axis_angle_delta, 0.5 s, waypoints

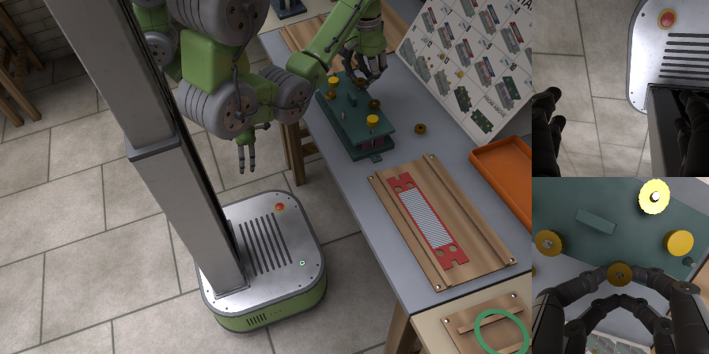R 413 -9 889, 0 -1 -100, -41 91 -1, 20, tips 19 -18 145, 18 17 146, -18 3 145, -18 -6 145. L 66 215 525, -24 12 -96, -2 -99 -12, 126, tips 18 74 147, 18 -74 147, -18 -74 147, -18 74 147. Base. Camera 21 -769 1601, 7 62 -78, 94 -30 -15

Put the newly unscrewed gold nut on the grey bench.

right position: 0.4 0.3 2.7; rotation: 0.02 -0.04 1.00 3.3; gripper: 0.5; thumb: 0.0 2.5 -1.2; index: 0.0 -3.5 -2.0; middle: 0.0 -3.2 -2.4; ring: 0.0 3.3 -2.3
left position: 0.0 0.0 0.0
base: 0.0 0.0 0.0
